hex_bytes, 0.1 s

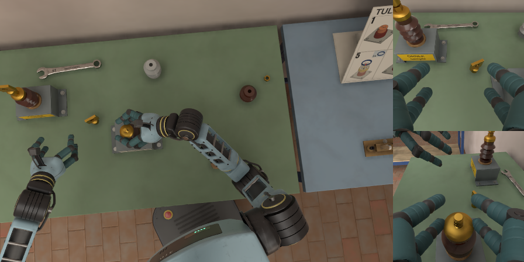R -217 943 129, -90 44 -1, -1 0 100, 31, tips 19 -24 131, 19 23 131, -19 26 131, -19 -26 131. L -409 938 86, -6 67 74, 100 0 8, 70, tips 19 43 131, 19 -43 131, -19 -44 131, -19 44 131. Base. Camera 1127, 0 99 13, 100 0 0

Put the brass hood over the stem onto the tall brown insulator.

800800800800800800B898008008008008008008007F17FF8008008008008008008008008005F3800800800800800800800800800800800800800800800
